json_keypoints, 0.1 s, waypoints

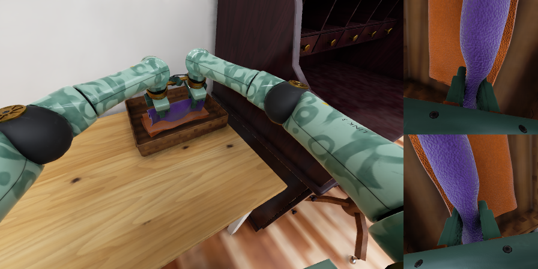R 749 -114 874, 35 9 -93, 92 18 36, 24. L 714 22 872, 34 6 -94, -92 -19 -35, 16. Base. Head -14 46. Camera 206 -20 1238, 68 -17 -72, -25 -97 0
{"right": {"points": [707.8, -124.7, 985.8, 729.0, -117.8, 865.9, 769.4, -109.7, 881.6]}, "left": {"points": [672.6, 14.6, 984.2, 697.3, 18.9, 865.4, 730.5, 25.6, 878.1]}, "base": [0.0, 0.0, 0.000], "head": [-0.250, 0.799]}

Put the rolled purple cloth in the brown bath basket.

{"right": {"points": [698.8, -126.6, 961.6, 718.7, -120.1, 841.5, 757.9, -112.2, 856.0]}, "left": {"points": [663.8, 12.7, 960.0, 687.1, 16.6, 841.1, 718.8, 23.2, 852.4]}, "base": [0.2, -0.1, 0.000], "head": [-0.248, 0.799]}
